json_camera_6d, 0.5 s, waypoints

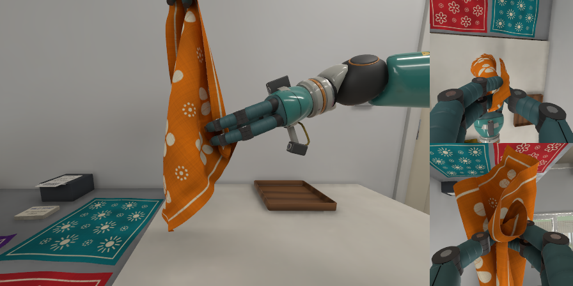R 3 -18 253, -94 34 4, 1 14 -99, 4, tips 0 -10 144, 12 10 146, -12 11 145. L -50 -214 222, -14 93 35, 2 -35 94, 0, tips 0 4 143, 12 -6 145, -12 -6 145. Base. Head 0 8. Camera 1084, 0 -99 -14
{"right": {"position": [0.003, -0.018, 0.253], "rotation": [0.342, 0.930, 0.133, 0.006, 0.139, -0.990], "gripper": 0.004, "thumb": [0.000, -0.010, 0.144], "index": [0.012, 0.010, 0.146], "middle": [-0.012, 0.011, 0.145]}, "left": {"position": [-0.050, -0.214, 0.222], "rotation": [-0.991, -0.133, -0.033, 0.016, -0.350, 0.937], "gripper": 0.000, "thumb": [0.000, 0.004, 0.143], "index": [0.012, -0.006, 0.145], "middle": [-0.012, -0.006, 0.145]}, "base": [0.000, 0.000, 0.000], "head": [0.001, 0.139]}

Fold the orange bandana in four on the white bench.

{"right": {"position": [0.002, 0.012, 0.257], "rotation": [0.345, 0.929, 0.132, 0.005, 0.139, -0.990], "gripper": 0.011, "thumb": [0.000, -0.014, 0.145], "index": [0.012, 0.013, 0.146], "middle": [-0.012, 0.013, 0.146]}, "left": {"position": [-0.050, -0.214, 0.222], "rotation": [-0.991, -0.133, -0.033, 0.016, -0.349, 0.937], "gripper": 0.000, "thumb": [0.000, -0.006, 0.138], "index": [0.012, 0.003, 0.141], "middle": [-0.012, 0.002, 0.141]}, "base": [0.000, 0.000, 0.000], "head": [0.001, 0.138]}
